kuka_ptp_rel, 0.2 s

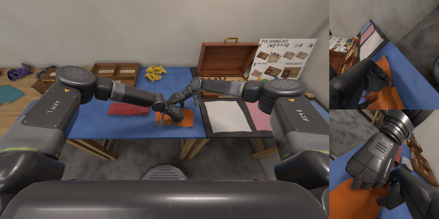R joints 79 29 -107 75 122 -43 -64, 485 -71 38, 0 0 -100, 0 100 0, 44, tips 15 17 124, 21 76 125, 4 76 125, -13 77 122, -28 78 109. L joints 85 13 -121 90 87 -21 -15, 401 -72 23, 10 0 -99, 0 100 0, 0, tips 13 -40 125, 21 -52 126, 5 -52 126, -13 -47 122, -28 -49 109. Torso joints 362. Base. Head 0 54. Camera 68 -1 624, 58 0 -82, 0 -100 0

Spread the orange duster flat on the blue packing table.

R: PTP_REL {A1 -0.30, A2 -0.31, A3 -0.37, A4 -0.10, A5 -0.81, A6 0.72, A7 0.27}
R: GRIP(33.9)
R: SET_thumb({thumb_x 0.1, thumb_y 5.3, thumb_z 0.2})
R: SET_index({index_x 0.0, index_y -5.0, index_z 0.0})
R: SET_middle({middle_x 0.0, middle_y -5.1, middle_z 0.0})
R: SET_ring({ring_x 0.0, ring_y -5.2, ring_z 0.0})
R: SET_little({little_x -0.1, little_y -5.1, little_z 0.0})
